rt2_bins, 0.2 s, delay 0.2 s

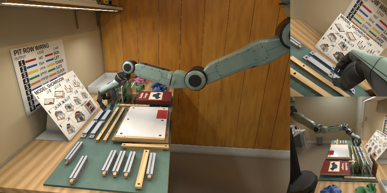R 903 46 115, 6 2 -100, 97 22 6, 20, tips 19 37 149, 30 75 150, 8 76 150, -13 48 80. Base. Camera 313 970 581, 34 -87 -36, -93 -36 -3

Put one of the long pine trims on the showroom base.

0 128 128 115 128 128 128 211 128 128 128 128 128 128 128 128 128 128 128 128 128 128 128
